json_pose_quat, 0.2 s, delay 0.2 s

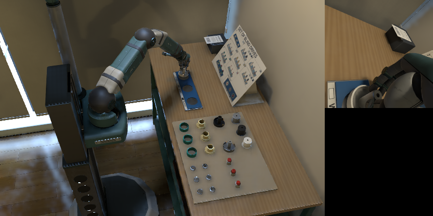R 549 502 84, 0 0 -100, 71 70 0, 12, tips 15 33 124, 24 58 126, 7 60 125. Base. Camera 120 -1072 1434, 13 68 -72, 98 -20 -1
{"arm": {"position": [0.549, 0.502, 0.084], "rotation": [0.000, -0.387, -0.922, -0.001], "gripper": 0.012, "thumb": [0.015, 0.033, 0.124], "index": [0.024, 0.058, 0.126], "middle": [0.007, 0.060, 0.125]}, "base": [0.000, 0.000, 0.000]}

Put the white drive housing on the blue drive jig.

{"arm": {"position": [0.550, 0.503, 0.065], "gripper": 0.000, "thumb": [0.017, 0.048, 0.119], "index": [0.022, 0.051, 0.122], "middle": [0.006, 0.052, 0.122]}}
